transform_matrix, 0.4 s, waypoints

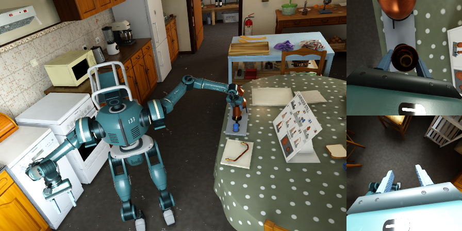R 457 -317 268, 36 9 -93, 24 -97 0, 60. L -68 805 181, -24 28 -93, 76 65 0, 57. Base. Camera 1246 125 1146, -82 13 -56, 25 96 -14
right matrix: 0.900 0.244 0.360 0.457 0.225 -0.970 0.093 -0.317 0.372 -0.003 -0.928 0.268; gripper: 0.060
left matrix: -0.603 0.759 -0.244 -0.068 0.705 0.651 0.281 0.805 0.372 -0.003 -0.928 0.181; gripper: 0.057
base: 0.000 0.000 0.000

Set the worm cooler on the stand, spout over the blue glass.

right matrix: 0.900 0.244 0.360 0.457 0.225 -0.970 0.094 -0.317 0.372 -0.003 -0.928 0.269
left matrix: -0.605 0.759 -0.240 -0.070 0.702 0.651 0.288 0.807 0.375 0.006 -0.927 0.166; gripper: 0.047
